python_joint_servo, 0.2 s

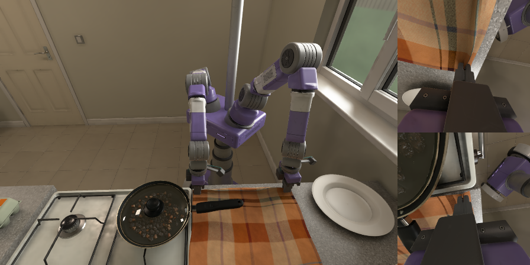R joints -45 80 -11 56 -8 57 92, 465 218 913, 4 -2 -100, -71 -71 -1, 2. L joints 41 20 -17 126 -40 21 -64, 203 484 917, -9 10 -99, -71 -70 -1, 5. Torso joints 290. Camera 821 586 1604, -57 -56 -60, -69 72 -2
right.servo_j([-0.790, 1.403, -0.187, 0.969, -0.140, 1.001, 1.606])
right.gripper.move(0.002)
left.servo_j([0.716, 0.346, -0.288, 2.193, -0.694, 0.366, -1.123])
left.gripper.move(0.005)
torso.move(0.290)

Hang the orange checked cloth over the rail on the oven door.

right.servo_j([-0.806, 1.284, -0.182, 1.099, -0.138, 0.954, 1.596])
right.gripper.move(0.000)
left.servo_j([0.699, 0.227, -0.284, 2.243, -0.689, 0.419, -1.136])
left.gripper.move(0.000)
